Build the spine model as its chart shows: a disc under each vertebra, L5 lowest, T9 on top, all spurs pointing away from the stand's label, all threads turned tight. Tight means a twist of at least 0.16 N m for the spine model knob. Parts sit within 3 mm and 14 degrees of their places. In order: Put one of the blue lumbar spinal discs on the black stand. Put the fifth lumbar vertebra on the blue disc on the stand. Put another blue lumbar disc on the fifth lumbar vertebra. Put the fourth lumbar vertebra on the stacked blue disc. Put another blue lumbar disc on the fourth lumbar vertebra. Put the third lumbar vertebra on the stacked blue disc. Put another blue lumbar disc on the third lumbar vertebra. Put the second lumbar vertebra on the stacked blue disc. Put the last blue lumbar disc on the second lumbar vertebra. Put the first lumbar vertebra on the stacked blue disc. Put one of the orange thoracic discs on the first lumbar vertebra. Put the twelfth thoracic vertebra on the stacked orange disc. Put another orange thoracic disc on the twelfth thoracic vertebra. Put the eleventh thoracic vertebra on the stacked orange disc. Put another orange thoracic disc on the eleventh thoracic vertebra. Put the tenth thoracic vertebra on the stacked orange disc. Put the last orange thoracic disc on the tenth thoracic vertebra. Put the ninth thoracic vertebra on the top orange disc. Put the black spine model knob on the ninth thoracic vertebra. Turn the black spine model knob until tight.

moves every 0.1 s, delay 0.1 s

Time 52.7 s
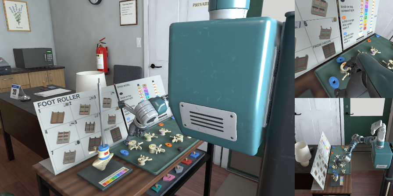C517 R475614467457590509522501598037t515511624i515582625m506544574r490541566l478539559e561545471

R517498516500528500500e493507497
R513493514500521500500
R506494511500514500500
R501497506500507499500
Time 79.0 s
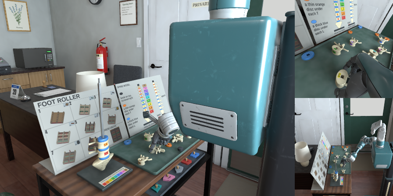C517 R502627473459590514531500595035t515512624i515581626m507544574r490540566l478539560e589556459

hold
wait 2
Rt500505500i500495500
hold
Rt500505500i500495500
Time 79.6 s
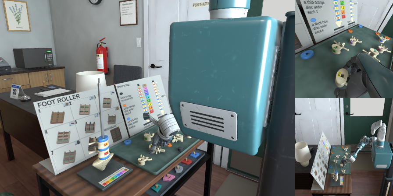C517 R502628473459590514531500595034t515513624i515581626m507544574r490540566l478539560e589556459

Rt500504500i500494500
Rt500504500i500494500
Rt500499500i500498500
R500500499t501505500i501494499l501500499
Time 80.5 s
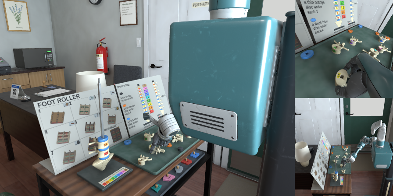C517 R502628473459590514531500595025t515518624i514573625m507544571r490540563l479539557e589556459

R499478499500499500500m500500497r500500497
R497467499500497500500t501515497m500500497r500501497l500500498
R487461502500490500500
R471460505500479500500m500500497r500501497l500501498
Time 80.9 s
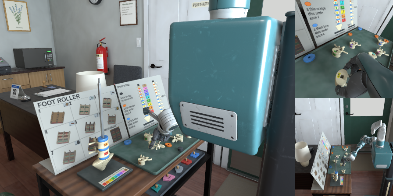C517 R501618473458590512528500596025t515518624i515573625m507544567r490540559l479539554e591551461

R458462508500470500500
R453465509500466500500e494477513
R453465508500465501500m500501498r499501499l500501499e491478512
R456463505500465501500
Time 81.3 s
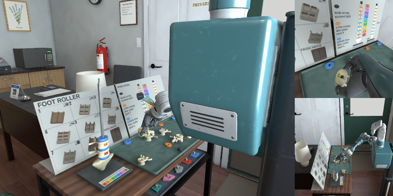C517 R485604477457590494487500599025t515518624i515573625m507544564r490541557l479540552e588543466

R461460501500464501500
R465458497500464501500r500502499l500501499
R470455494500465501500
R474452489500465501500
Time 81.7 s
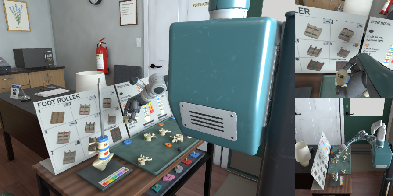C517 R469588477465590474441501581026t515518624i515573625m507545563r490543556l478542551e583536470

R480450485500465501500
R484448481500464501500
R487447478500464501500
R487447477500464501500
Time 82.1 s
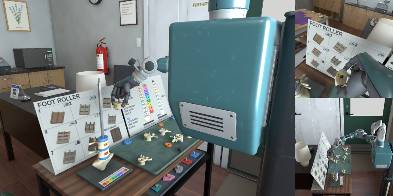C517 R462571473479590462413501549026t515518624i515573625m507545563r490543556l478542551e577532473

R488447476500464501500e458488505
R488447476500464500500
R488448475500465500500
R488451473500465500500
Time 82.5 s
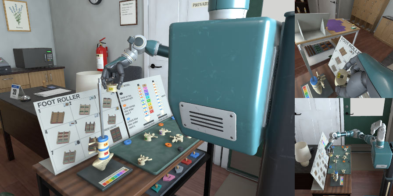C517 R457547463502590456400500495026t515518624i515573625m507545563r490543556l478542551e555526476

R487457470500465500500
R485466466500465500500
R483476462500466500500
R483485459501468500500
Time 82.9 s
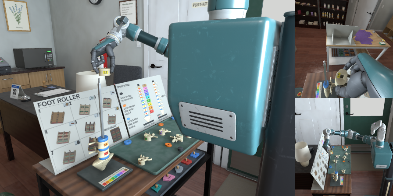C517 R452532453520590461412500453026t515518624i515573625m507545563r490543556l478542551e537521473

R486493464501474500500
R490498473500482500500e471491484
R494500484500490500500e484494490
hold
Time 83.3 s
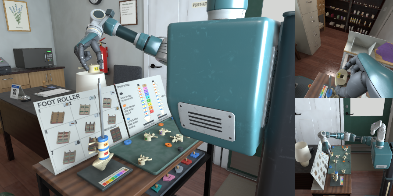C517 R446528440533590472435500424026t515518624i515573625m507545563r490543556l478542551e518516466

R500500497
hold
hold
hold
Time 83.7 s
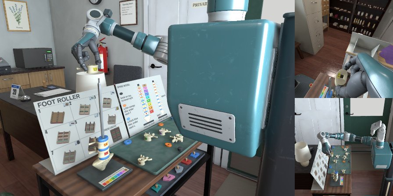C517 R445528438534590473438500422026t515518624i515573625m507545563r490543556l478542551e517515465

hold
R500500497
hold
hold
hold
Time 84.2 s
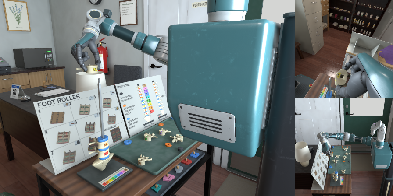C517 R445529438534590473438500422026t515518624i515573625m507545563r490543556l478542551e517516465

R507500494500501500500
R514501489500502500500
R518502486500503500500
R517503486500503500500
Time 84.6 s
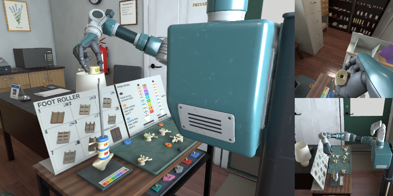C517 R449529436534590472436500423026t515518624i515573625m507545563r490543556l478542551e520517466

R511504490500502500500
R504506495
R500509498
R500511498
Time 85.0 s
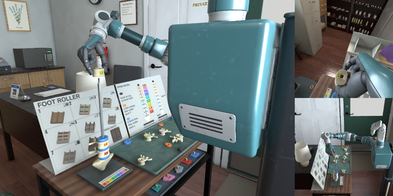C517 R452531433533590471434500425026t515518624i515573625m507545563r490543556l478542551e524520469

R500511498
R501512499
R500513499
R500516498
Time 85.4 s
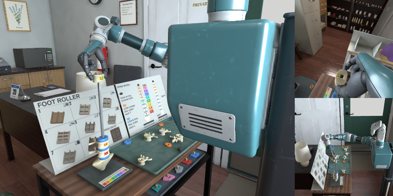C517 R452536433533590471434500425026t515518624i515573625m507545563r490543556l478542551e525523469

R500524498
R500535498
R500545498e509519500
R500551498
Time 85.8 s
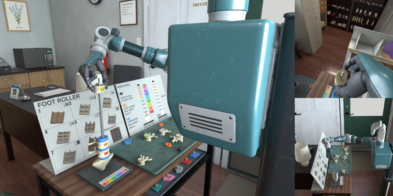C517 R452548433533590471434500424026t515518624i515573625m507545563r490543556l478542551e527528469

R501554498
R500555498
R500554498
R500552498
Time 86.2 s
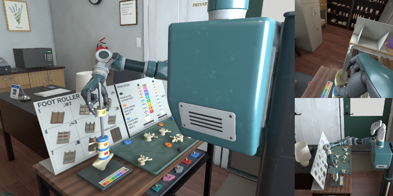C517 R452573432533590471435500424026t515518624i515573625m507545563r490543556l478542551e530540467

R500544497e503518494
R500535498e502513495
R500524498e501508497
R500515498500501500500
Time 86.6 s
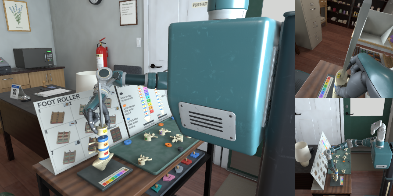C517 R453587432533590471435500424026t515518624i515573625m507545563r490543556l478542551e531546465

R500507498
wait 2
R500499498t501512498i501490498
Rt500504500i500497500
R500498498t500499500i500501500
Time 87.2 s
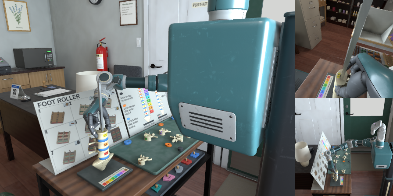C517 R452590432533590471434500425027t515517624i515573625m507545563r490543556l478542551e531547465

R500497498t500499500i500501500
R498493500t500499500i500502500
R495488504t500499500i500503500
R487481509t500495500i500507500m500500502r500499501l500499501
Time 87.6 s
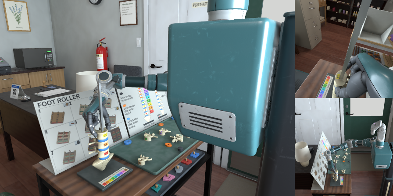C517 R451587433533590471434500425030t515515624i515575625m507545563r490543556l478542551e530546465

R481478516i500507500m500499506r500500503
R476478525500502500500t500497500r500499504l500499504
R478483534500506500500m500500506r500498507l501497505
R493493545501514500500i500501500m499500506l501498506
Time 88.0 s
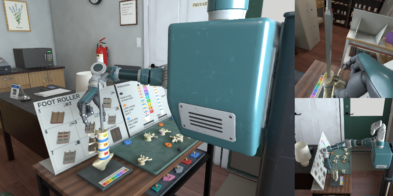C517 R444580441533590470433500426037t514511624i515582625m507544568r490543559l478541553e524542463

R512503553501521500500r500500503l501500503e527497515
R527511557500527501500r500500502l500501503e548504521
R532516553500529501500m500500501r500500502l500500502e555507519
R535524547500530500500m500500501l500500502e558510514
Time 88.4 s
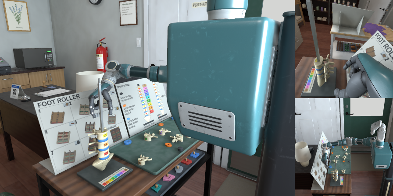C517 R451583465519590460411499455037t515511624i515582625m506544573r490541564l478539559e539541469

R535529543500531500500r500499501
R536534540500532500500r500499501
R535538538500532500500
R531540537500532500500
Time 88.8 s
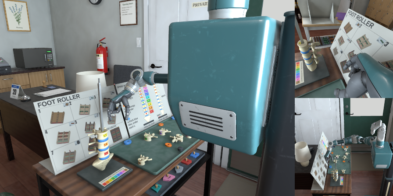C517 R464594480503590456400500492037t515511624i515582625m506544574r490540566l478539560e557544471

R527541537500531500500
R521537534501528500500e524504497
R516532529501524499500
R510522520500517500500
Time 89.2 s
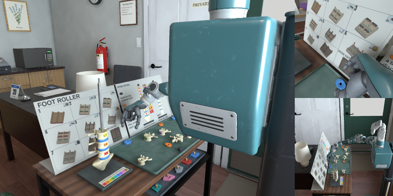C517 R475612496484590459407500537037t515511624i515582625m506544574r490540566l478539560e574547469

R507514512500511500500
R504506506
hold
hold
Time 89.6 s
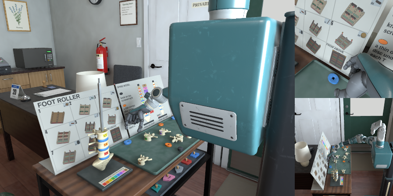C517 R477616500480590461411500546037t515511624i515582625m506544574r490540566l478539560e575548468

hold
hold
hold
R500498499
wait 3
R501503491t500505500i500495500
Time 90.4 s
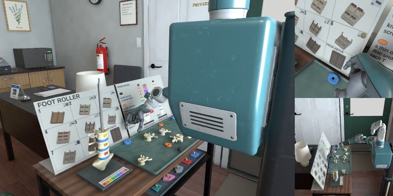C517 R477616500480590461411500546037t515511624i515582625m506544574r490540566l478539560e575548468

R502508483500499500500
R503515478i500495500
R503519478500499500500t500504500i500496500
R502521484t500501500i500498500
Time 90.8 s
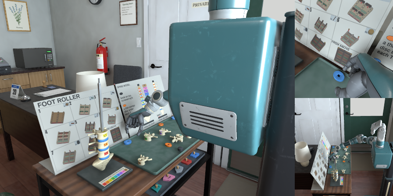C517 R477620494480590461411500545030t515515624i515578625m506544574r490540566l478539560e577549467

R501518493t501506499i501493499m500500499r500500499l501500499
R500512498t501500500i500499500m501500500r500501500l501500500
R501507498t500505500i500495500m500500499r500500499
R502503497t500499501i500502501m500500501r500500501
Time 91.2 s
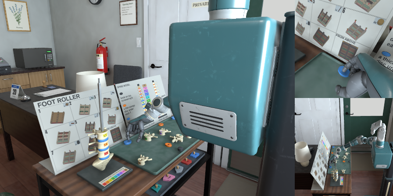C517 R477627491481590460410500544025t515519624i515573625m506544574r490540566l479539559e577552466

R504500496i500502500
R506499493t500498500
R508499491
R508499491
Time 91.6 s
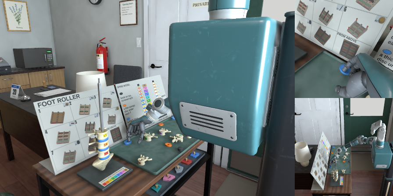C517 R479627489480590460410500544026t515518625i515575625m506544574r490540566l479539560e578552465

R508499492
R505498494
R502496497
R500490498
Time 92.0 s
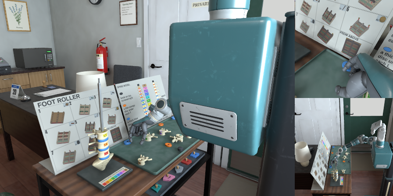C517 R482627487480590461410500544026t515518624i515575625m506544574r490540566l479539560e581551465

R500484500
R500477509
R499474518
R499479521
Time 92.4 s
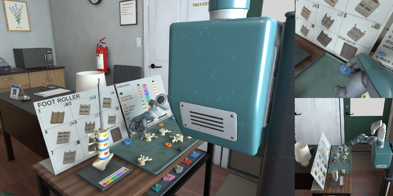C517 R482620490480590461410500544026t515518624i515575625m506544574r490540566l479539560e583548466

R499487516
R499493508
R500497502
Re498498501
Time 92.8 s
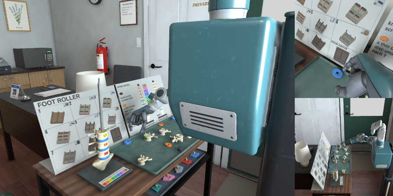C517 R481616496481590460410500544026t515518624i515575625m506544574r490540566l479539560e581547467

hold
hold
R496505493
R492510488
